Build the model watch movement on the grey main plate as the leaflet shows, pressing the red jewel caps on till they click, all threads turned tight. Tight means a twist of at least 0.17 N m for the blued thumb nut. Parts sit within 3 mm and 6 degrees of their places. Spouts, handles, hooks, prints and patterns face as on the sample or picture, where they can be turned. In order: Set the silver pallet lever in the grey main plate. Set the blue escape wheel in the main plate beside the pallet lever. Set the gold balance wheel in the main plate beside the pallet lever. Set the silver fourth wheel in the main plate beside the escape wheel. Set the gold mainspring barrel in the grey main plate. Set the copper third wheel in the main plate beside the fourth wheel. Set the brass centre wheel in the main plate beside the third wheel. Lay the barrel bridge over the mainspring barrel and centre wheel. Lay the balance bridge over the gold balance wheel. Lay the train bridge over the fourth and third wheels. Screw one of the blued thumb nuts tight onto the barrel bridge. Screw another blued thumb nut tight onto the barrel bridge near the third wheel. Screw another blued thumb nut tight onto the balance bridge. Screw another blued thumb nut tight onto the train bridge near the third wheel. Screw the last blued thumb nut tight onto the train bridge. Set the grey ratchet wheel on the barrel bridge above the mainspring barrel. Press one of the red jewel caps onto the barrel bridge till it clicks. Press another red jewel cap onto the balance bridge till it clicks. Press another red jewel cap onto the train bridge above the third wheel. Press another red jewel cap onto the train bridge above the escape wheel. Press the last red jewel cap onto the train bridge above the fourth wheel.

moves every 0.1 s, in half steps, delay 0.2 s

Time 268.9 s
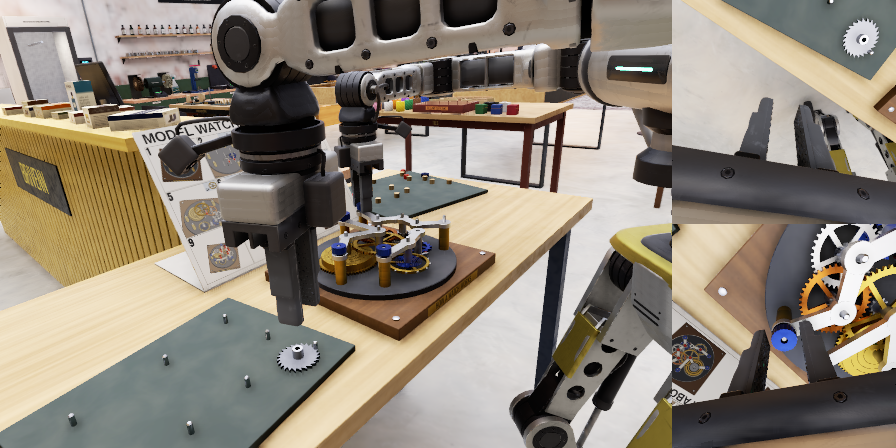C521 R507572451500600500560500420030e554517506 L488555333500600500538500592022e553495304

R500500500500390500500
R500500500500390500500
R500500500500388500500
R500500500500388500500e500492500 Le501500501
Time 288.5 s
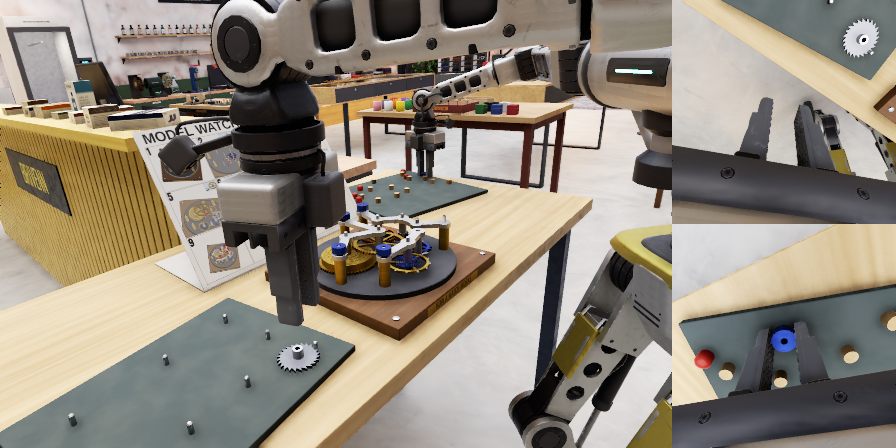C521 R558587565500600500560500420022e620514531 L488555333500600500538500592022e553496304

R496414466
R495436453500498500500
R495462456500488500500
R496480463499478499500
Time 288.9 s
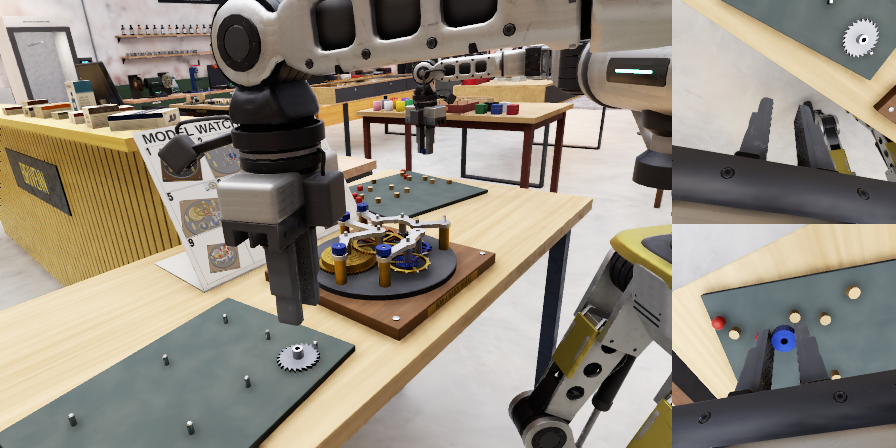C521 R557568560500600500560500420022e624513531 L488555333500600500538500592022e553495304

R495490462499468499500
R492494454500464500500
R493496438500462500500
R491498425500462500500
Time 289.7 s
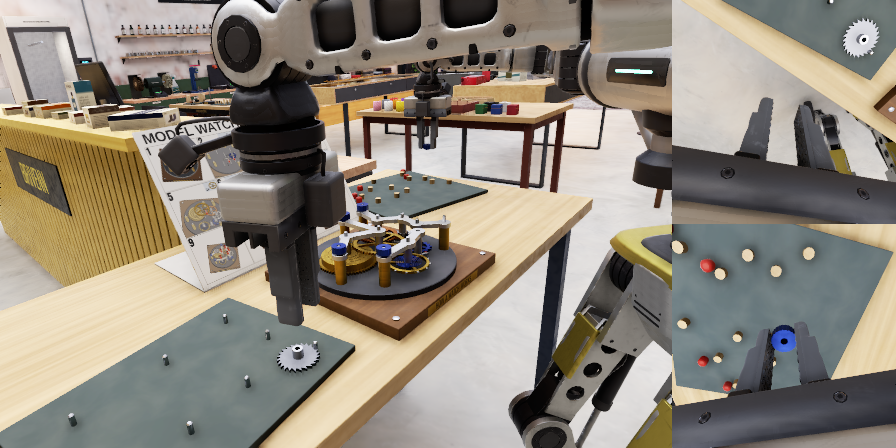C521 R554564534500600500590500456022e626514530 L488555333500600500538500592022e553495304

R488500411499462499500
R489500413499462499500
R489500413500462500500
R489500413500462500500
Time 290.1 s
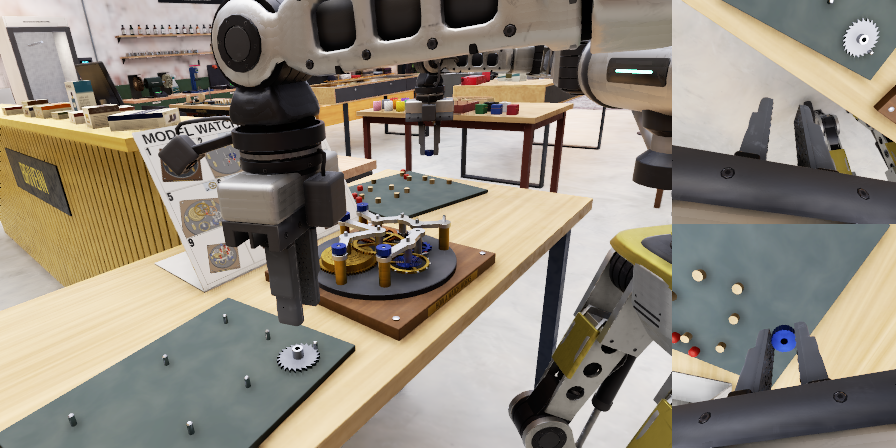C521 R552564515500600500599500484022e621513531 L488555333500600500538500592022e553495304

R489500413499462501500
R489500413497462500500
R489500413499462499500
R489500413500462500500
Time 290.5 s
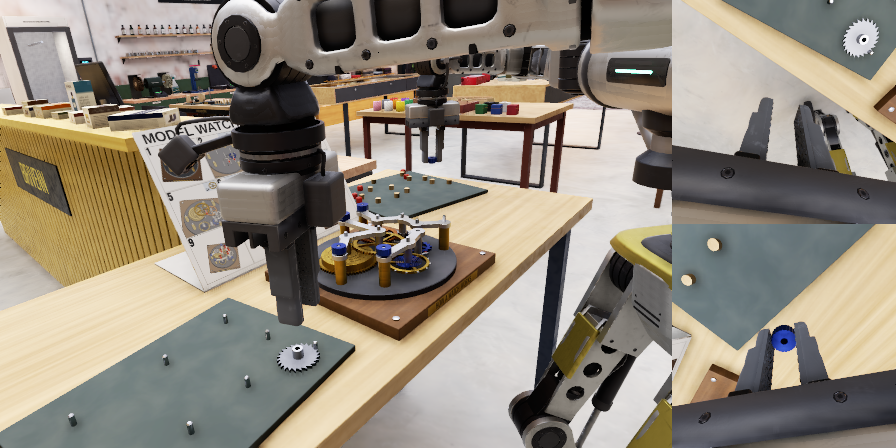C521 R549564494500600500599500516022e610513532 L488555333500600500538500592022e553495304

R488500414500462500500
R488500414500462500500e418498485 Le501500499
R489500413499462501500e413496478
R489498413499462501500e414496471
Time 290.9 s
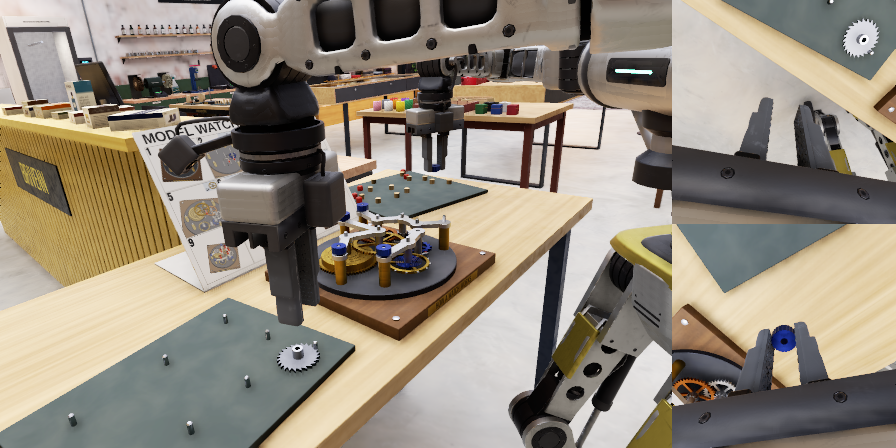C521 R547564477500600501591500540022e593514530 L488555333500600500538500592022e553495304

R489500413499462499500e409498463
R489500413499462499500e408498454
R489500413500462500500e411500448
R490500415500462500500e418498444
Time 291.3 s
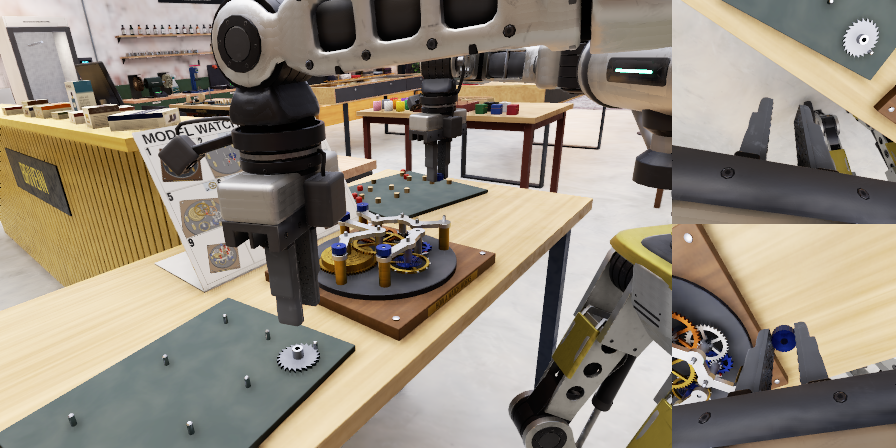C521 R545564458500600500576500565022e573513522 L488555333500600500538500592022e553495304

R491500422500462500500
R491500434499464501500
R493502446499468501500
R495504456499472499500
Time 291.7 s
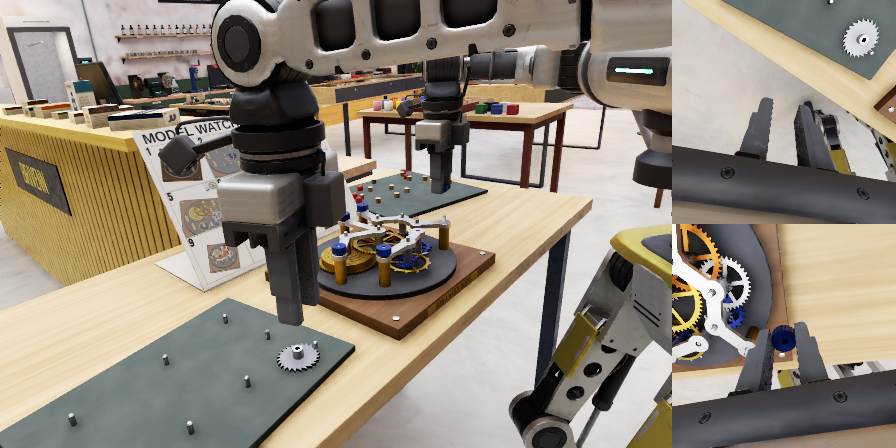C521 R542564441500600501554499584022e557513509 L488555333500600500538500592022e553495304

R496514460499480499500
R495522465500488500500
R497516477
R498506493499498501500
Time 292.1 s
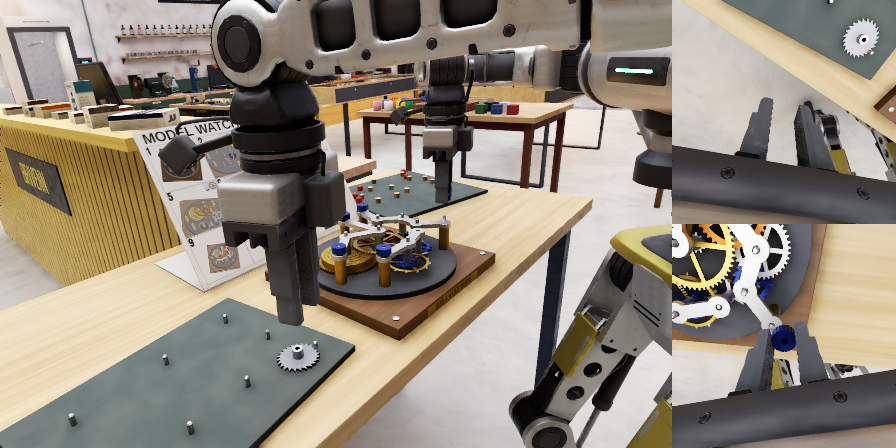C521 R541566431500600500538500592022e550515501 L488555333500600500538500592022e553495304

R500500500
hold
R500500500
R500508500
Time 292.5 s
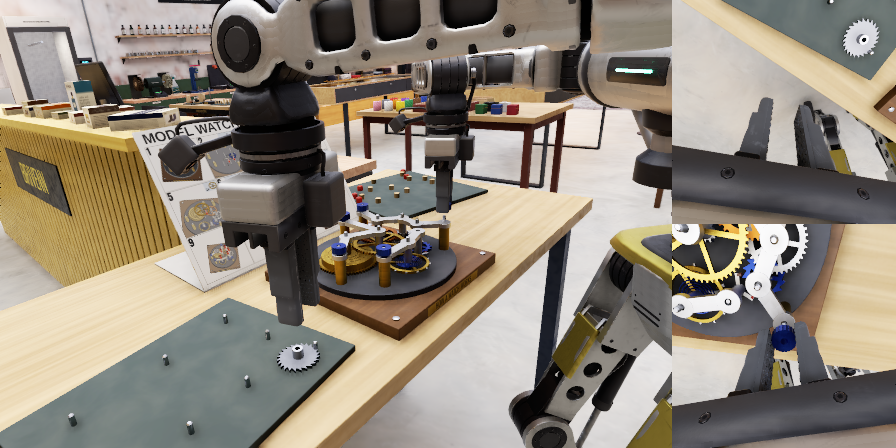C521 R541567429500600500537501593022e550515501 L488555333500600500538500592022e553495304

R499514501
R499516501
R500514500
R500508500
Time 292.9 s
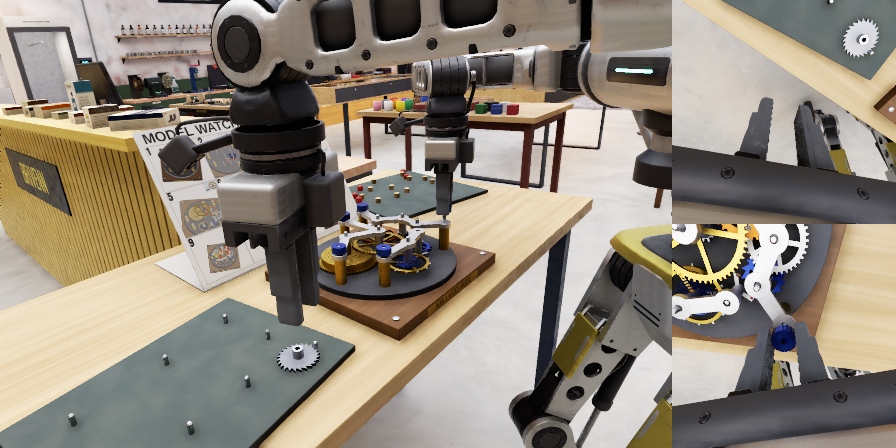C521 R541570429500600500537500593022e550516501 L488555333500600500538500592022e553495304

hold
hold
R500504500
R500508500500508500500
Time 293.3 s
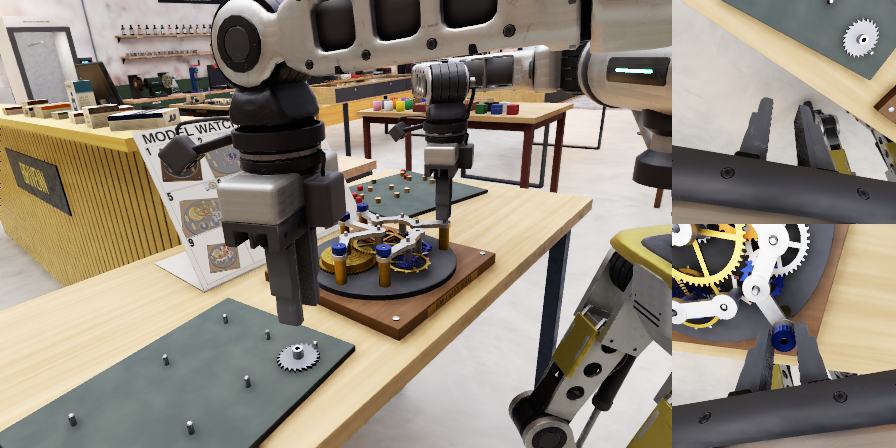C521 R541571429500600500537500593022e550517501 L488555333500600500538500592022e553495304

R501506501500546500500
R501502501500586500500
R501502501501606499500e499496499
R501502501500612500500
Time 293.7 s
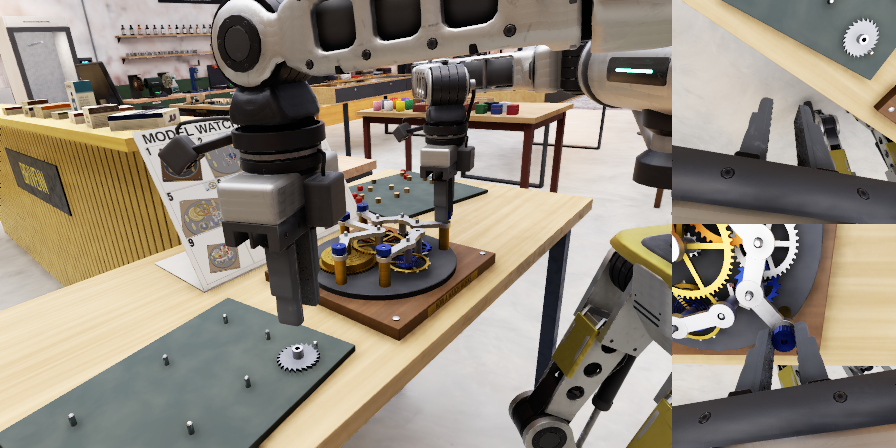C521 R541572429500600500572500569021e550518501 L488555333500600500538500592022e553495304

R500502500500612500500
R500502500500612500500
R500502500500612500500
R500502500500612500500
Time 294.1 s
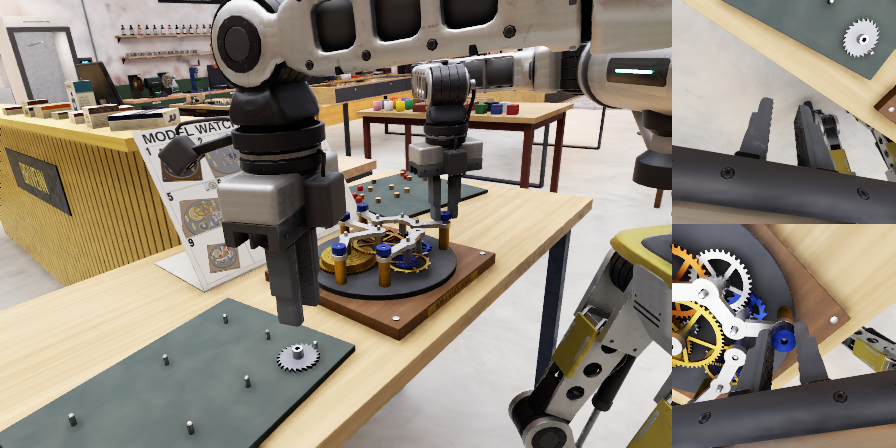C521 R541572429500600500600500503021e550518501 L488555333500600500538500592022e553496304

R500502500500612500500
R500502500500610500500e500500500
R500502500500610500500
R500502500500612500500
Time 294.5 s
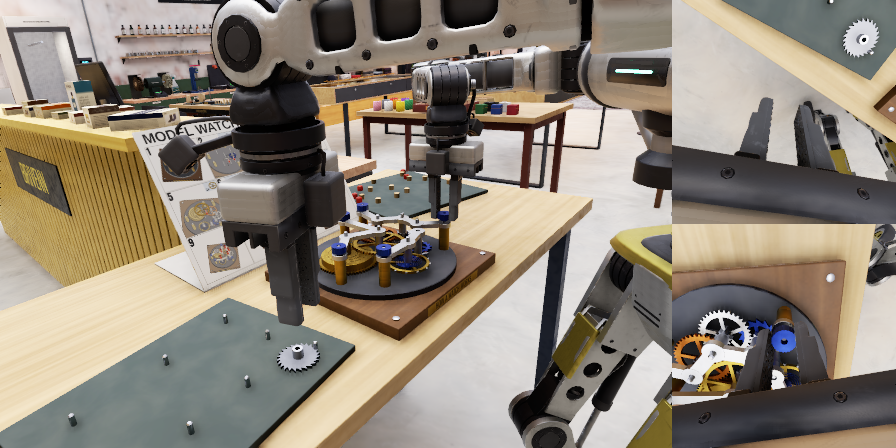C521 R541572429500600500570500429021e550519501 L488555333500600500538500592022e553495304

R500502500500612500500
R500502500500612500500e500502500
R500502500500612500500
R500502500500612500500
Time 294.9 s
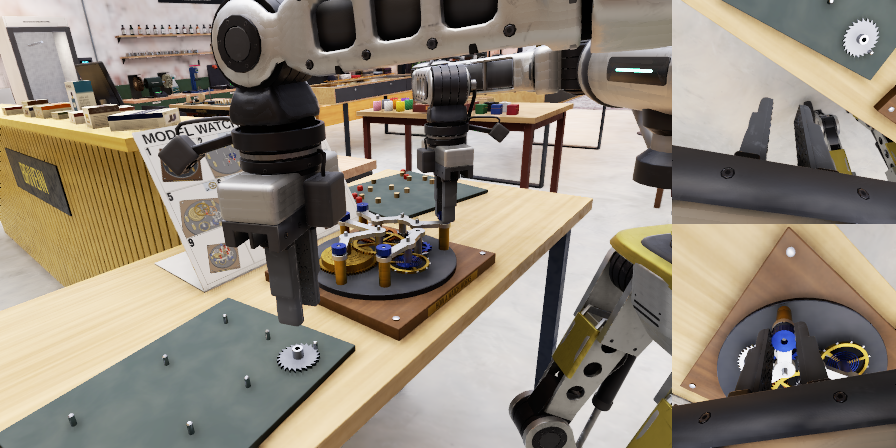C521 R541572429500600500494500400021e550519501 L488555333500600500538500592022e553495304

R499502501500612500500
R499502501500610500500e500498500
R499502501500610500500
R499500501500604500500
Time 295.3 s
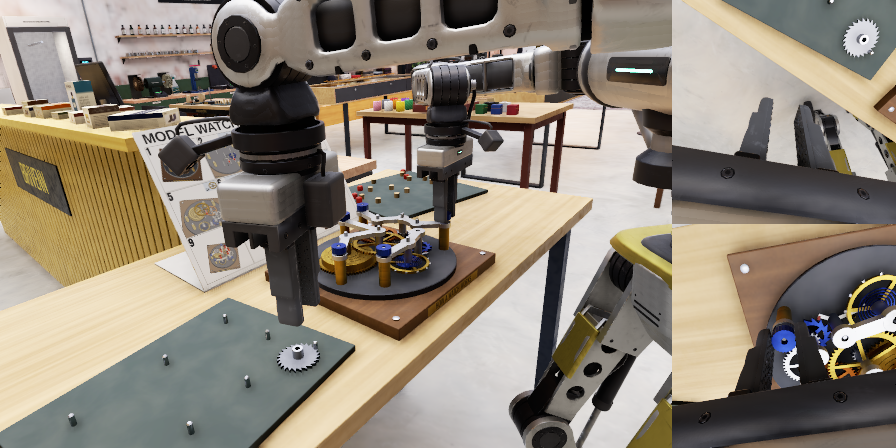C521 R541572429500600500417500445021e550520500 L488555333500600500538500592022e553496304

R499500501500566500500
R499500501500524500500
hold
hold
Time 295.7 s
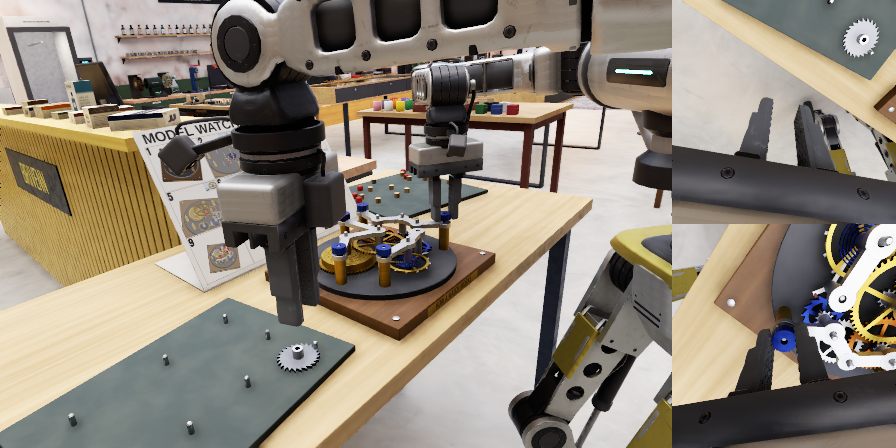C521 R541572429500600500402500482021e550520500 L488555333500600500538500592022e553496304

R499500501500500500510
R499500501500500500509
hold
hold
R501500499500474500500
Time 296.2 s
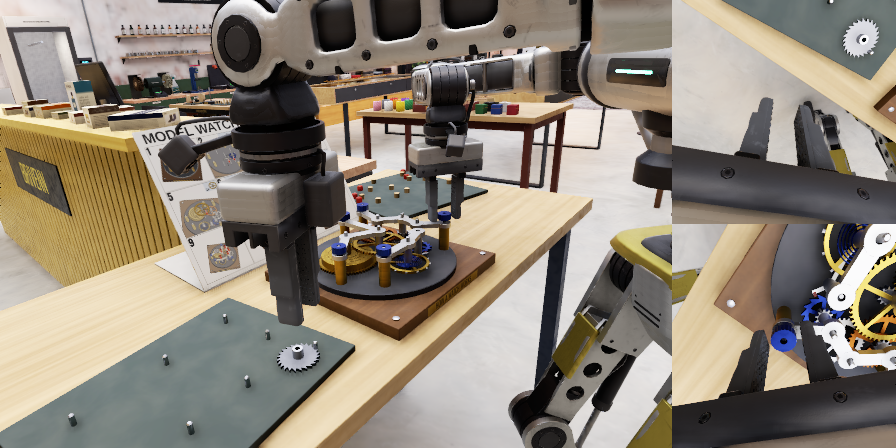C521 R541572429500600500402500482030e550520501 L488555333500600500538500592022e553496304

R500500500500430500500
R500500500500400500500
R500500500500392500500
R500500500500390500500
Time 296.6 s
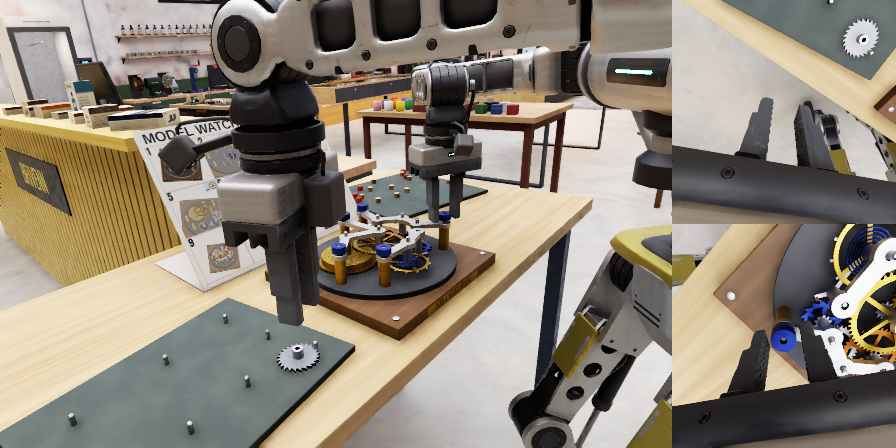C521 R541572429500600500413500450030e550520500 L488555333500600500538500592022e553496304

R500500500500388500500e499488499
R500500500499388501500
R500500500499388501500
R500500500500388500500
